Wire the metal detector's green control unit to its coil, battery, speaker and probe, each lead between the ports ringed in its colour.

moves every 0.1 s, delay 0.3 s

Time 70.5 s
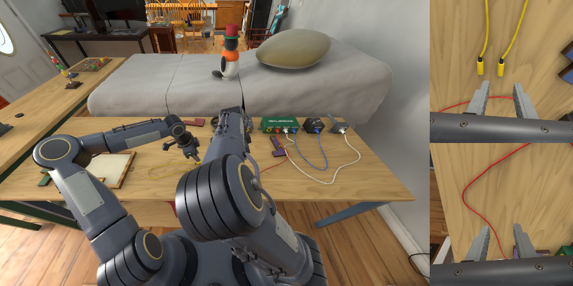C549 R530628344530595507478500598036e501546267 L478645354529596507478500598036e396578309 E500549

L501516498
L501520498499500500500
L501520498
L501518499
L501515499
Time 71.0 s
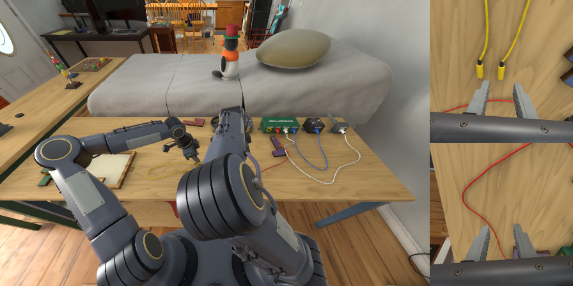C549 R530628344529596507478500598036e501546267 L478649354529596507478500598036e396580309 E500549

L501511499e499509504
L500507499
L500503499
hold
L501499499
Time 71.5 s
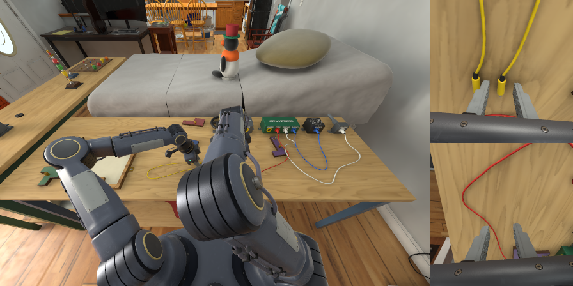C549 R530628344529596507478500598036e501546267 L478658354529596506479501598036e396584311 E500549

L501499499500500500464
hold
hold
hold
hold
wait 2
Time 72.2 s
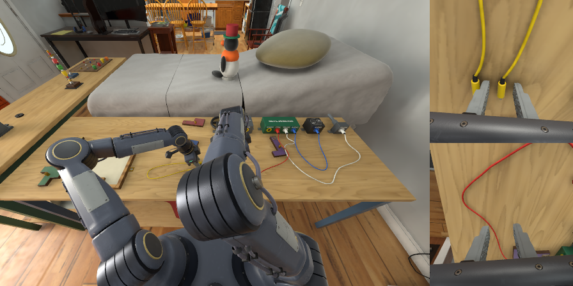C549 R530628344529596507478500598036e501546267 L478659354529596506479501598031e396585312 E500549

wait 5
L502500499
hold
hold
hold
L499487500500499500500
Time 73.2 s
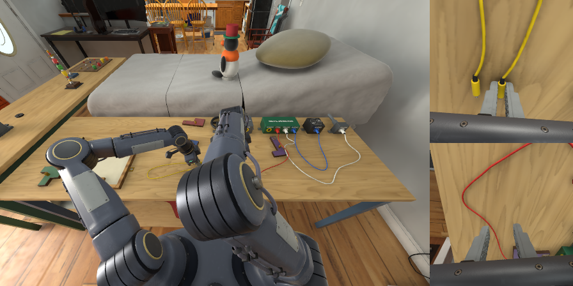C549 R530628344529596507478500598036e501546267 L479659354529596506479501598011e396585312 E500549

R499500499 L495474500500497500500
R491503498 L483464501500490501500
R480507498 L469464502500482501500e487474469
R467511499 L457469503501475500500e483475462
R457514499 L451476504501472500500e484476459
R452516499 L451480504500471500500e490476461
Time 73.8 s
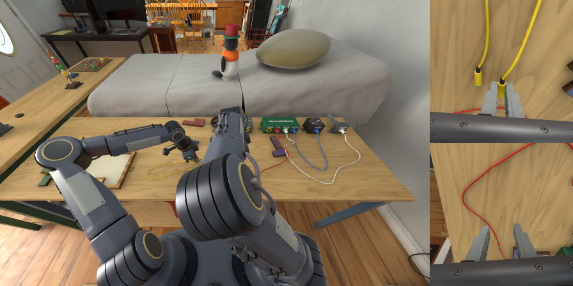C549 R529629344529596506478500598036e500547267 L475650354528596508472501596011e395579307 E500549

R450518499 L449480504500470500500e494476461
R450517499 L450480503500471500500e498478464
R451517498 L450481503500472501500e501479467
R453516499 L451482503500472501500e504481471
R457514499 L454482503500473500500e506483476
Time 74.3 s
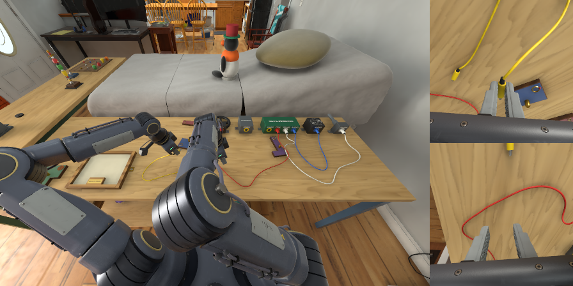C549 R507636344529595507478500598036e491555266 L451637357521596521430500571011e388566286 E500549

R468511499 L465486502500480500500e506488483
R478508499 L475490501500486501500e504492490
R489504499 L487495500500492501500
hold
L501499499
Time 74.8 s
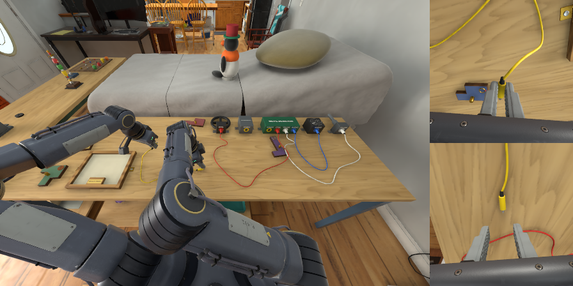C549 R484644344529595507478500598036e482565267 L427629359510596528405500532011e390556272 E500549

hold
hold
hold
R502499500
hold
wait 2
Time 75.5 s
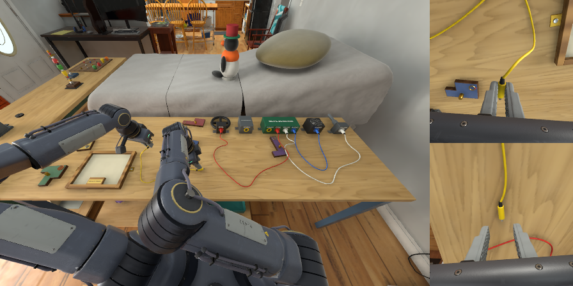C549 R481646344529596507478500598036e481566267 L423628359507596528403500525011e391555271 E500549

R501508499
R501517499
R501522499
R500521499
R500518499500500501500
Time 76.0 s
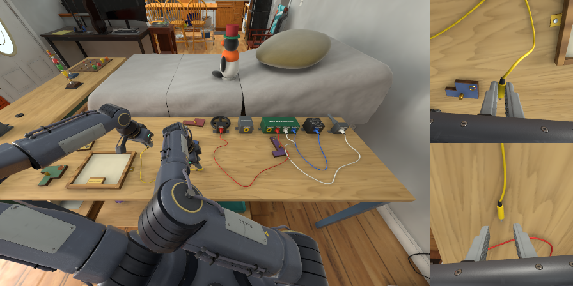C549 R481647344529596507478500598036e481567268 L423628359507596528403500525011e391555271 E500549

R500515500
R501511500
R501508499
hold
hold
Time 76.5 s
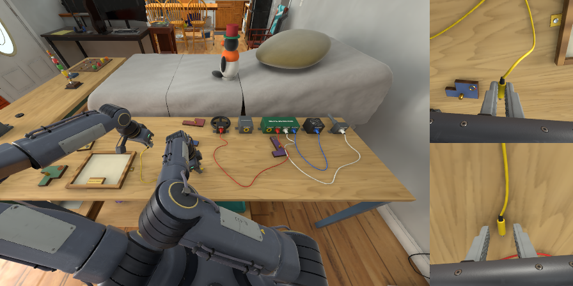C549 R481657344528596506478500598036e479571270 L423628359507596528403500525011e391555271 E500549

R501499499500500500464
hold
hold
R500500500
hold
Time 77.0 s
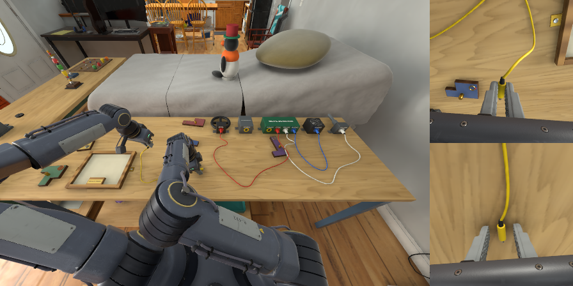C549 R481659344528596506478500598036e479572270 L423628359507596528403500525011e391555271 E500549

hold
hold
hold
R501486500 L505495500500499500500
R503472501500497500500 L510491502500498500500
R509458505500489500500e513479493 L515487503500497500500
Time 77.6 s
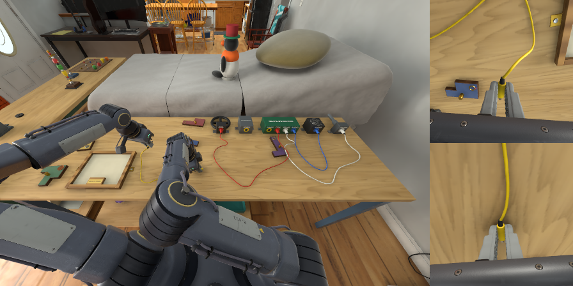C549 R481659344528596506478500598011e479572270 L423628359507596528403500525011e391555271 E500549

R516454510500481500500e518473494 L517485504500496500500
R521455514500475500500e523470497 L519483505500496500500
R523460517500472500500 L522481506500495500500
R523464518501471500500 L523480506500494500500
R523464517501470500500 L524479506501494500500
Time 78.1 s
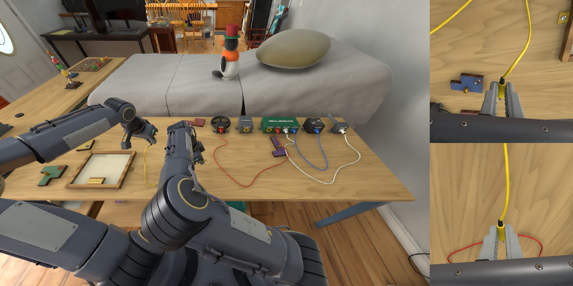C549 R485642348526596511460500592011e484563268 L429622361506596528402500520011e393554273 E500549

R523465516500470500500 L525479506501495500500
R523465516500470499500 L524479505500495500500
R523465517500470499500 L523480506500495500500
R522464516501470500500 L521481505500495500500
R521466515500472500500 L518485504500496500500e507502515
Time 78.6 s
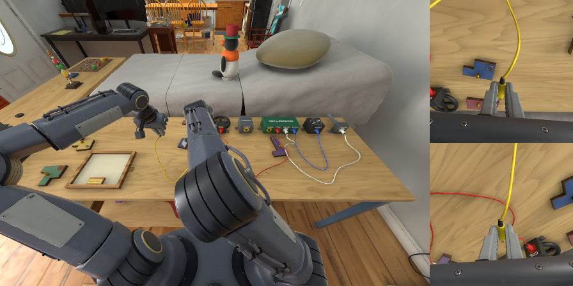C549 R497623357517596523419500558011e500547269 L441612364503596529401500510011e399551279 E500549

R520467514500474500500 L515487503500497500500
R516474511500478500500 L512489503500497500500
R511482506501485500500 L510491502
R506490503500492500500 L506495500500498500500
L503498499
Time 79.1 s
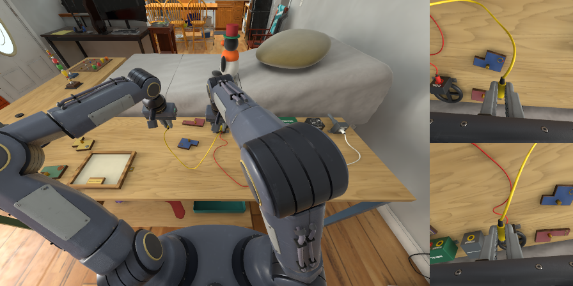C549 R507606365503596529401500512011e521537272 L450604367501596529400500503011e403551286 E500549

R500500499500500500500 L501499499
hold
B500499500
B500492500
B500480500
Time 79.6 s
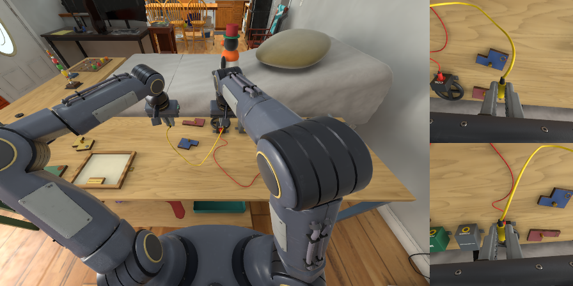C549 R509603366500596529400500501011e526535273 L452602367500596529400500500011e405550288 E500549

B500465500
B500453499
B500444499
B501438499
R500499499 B501437500
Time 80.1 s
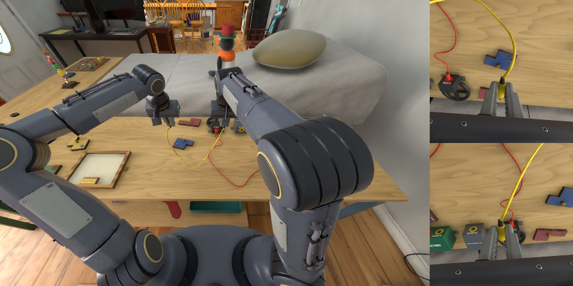C549 R510603366501596529400500501011e524535273 L453602367501596529400500501011e403550288 E500549

B501439500
B500446500
B500457499
B500468499
B500484500
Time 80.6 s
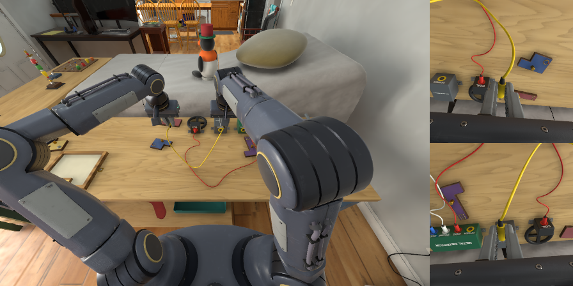C549 R509602366500596529400500501011e522535273 L452602367500596529400500501011e401550288 E500549

hold
hold
hold
hold
hold
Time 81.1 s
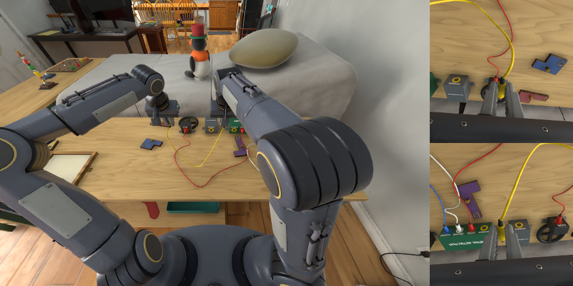C549 R509602366500596529400500501011e526535273 L452602367500596529400500500011e405550288 E500549

R505507503 L514499499
R509516509 L529500499
R514525514 L544502500
R517530518 L554506503e523507532
R519535520 L557514508e527512539
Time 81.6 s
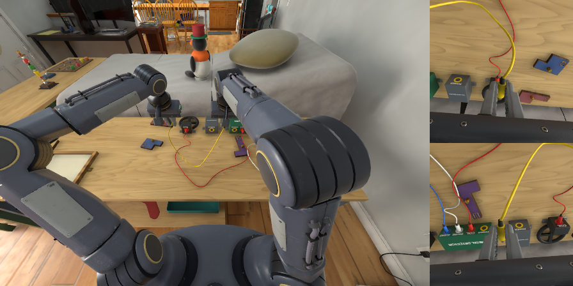C549 R510604368500596529400500501011e526536274 L456602367500596529400500501011e406551289 E500549

R520537522 L554524513e530516540
R520538522 L544534519e528520538
R520536521 L534542523e524524534
R519536521 L525548527e521527532
R518536522500499500500 L519550529e519530530
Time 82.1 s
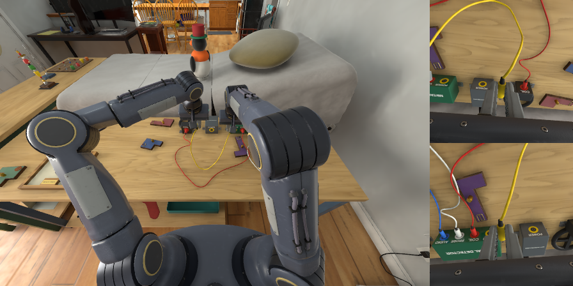C549 R519622378500596529400500501011e525540285 L482610371500596528400500501011e418555305 E500549

R516533522 L514550530e517531527
R514529521 L511548530501500500500e517532525
R509524519 L508540527
R505518517 L504529524
R503514515 L501521522
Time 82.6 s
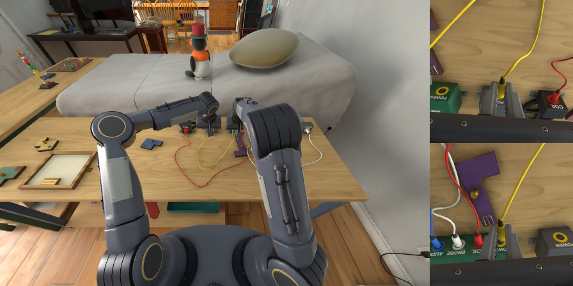C549 R528641389500596529400500500011e527549300 L493636386500596528400500500011e430569321 E500549

R502510513 L500515518
R501505507 L500508510
hold
hold
hold
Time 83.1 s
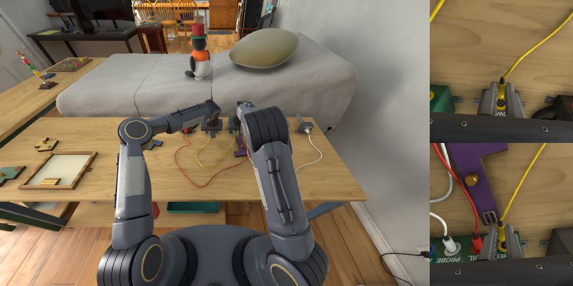C549 R531650398500596529400500500011e528557310 L495649397500596529400500500011e437580329 E500549

hold
hold
R499499499
R498499499 L499499499
hold
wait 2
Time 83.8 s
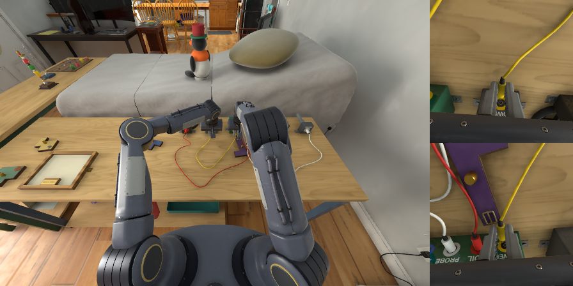C549 R531650398500596529400500500011e528558311 L495650398500596529400500500011e437581329 E500549

R499502505 L500502505
R498505510 L499505510
R498506510 L499505511
R499502508500501500500 L499502508501501500500
R500499507 L500499506
R501499507 L500499507
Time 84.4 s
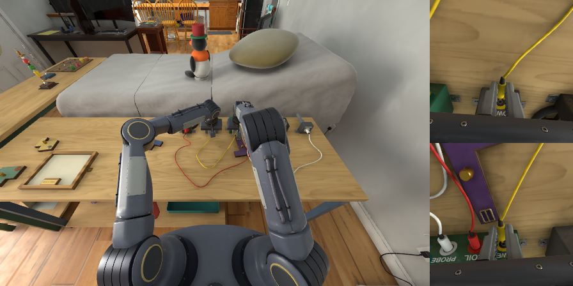C549 R530651400500596529400500500011e527560313 L495651400500596529400500500011e438582330 E500549

R500499507501500500500 L500499508501500500500
R500499509502500500500 L500499510502500500500
R500499512503500500500 L500498511
R500499513 L500498512503500499500
R500499511 L500498510
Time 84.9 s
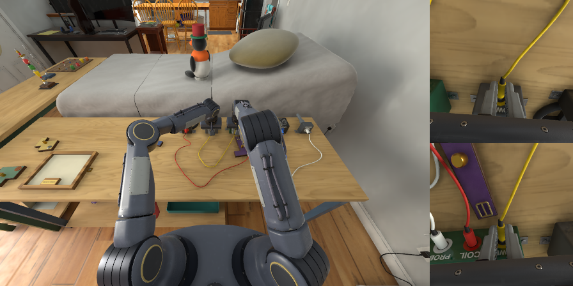C549 R530652404500596528400500501011e527563316 L495651404500596529400500501011e440585331 E500549

hold
L500499509504500500500
hold
hold
R500499504502500500500 L500499503502500499500
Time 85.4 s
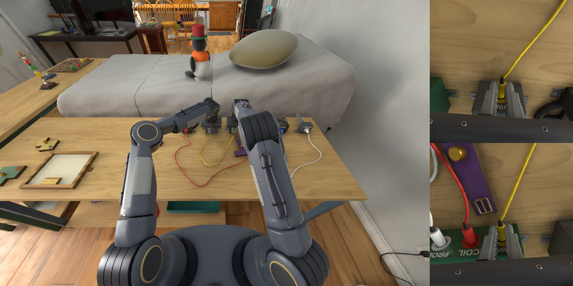C548 R530652407501596528400500501011e528565318 L495652407500596529400500501011e442586333 E500549

R500499499501500500524 L500499499501500500525e495501500
R500499498500500500500 L500499498500500500500e497501500
Le498502500
hold
hold
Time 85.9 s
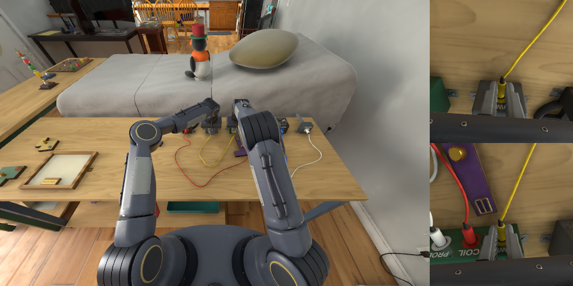C549 R530652405501596528400500501011e528565317 L495652406500596529400499501011e441586332 E500549

hold
R500497498 L500496498
R500489497 L500488496
R501478493500500500540 L500478493500500500540
R502466487500500500540 L499467487500500500540
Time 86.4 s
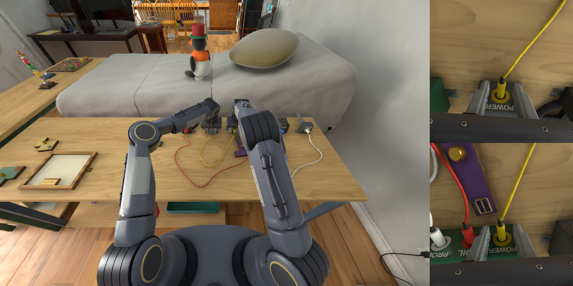C549 R530651405501596528400500501035e528564316 L495651405500596530400499501036e441586331 E500549

R504459480500500500540e501475478 L497459480500500500540
R507457473500500500540 L493457472500500500540
R509460467500500500540 L490460467500500500540
R511463465500500500533 L489463465500500500528e478474480
R510467468 L490467468e481479481
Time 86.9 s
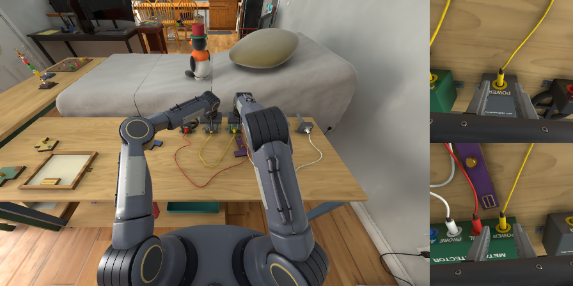C549 R530639400500596528400500501035e528556309 L494639400500595530400499501041e438578328 E500549

R508474475 L492474475
R505483483 L495483483
R503492491 L497492491
R501497496
hold
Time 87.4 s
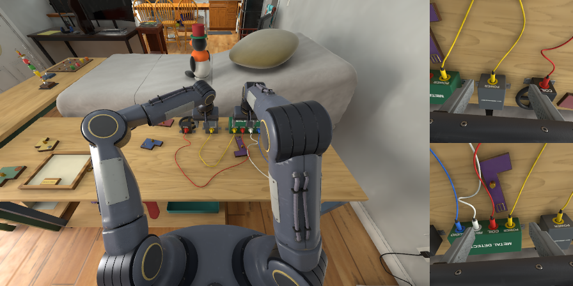C549 R535621385500596528400500501083e533542293 L489621385500595530400500501083e428564318 E500549

hold
hold
hold
hold
hold
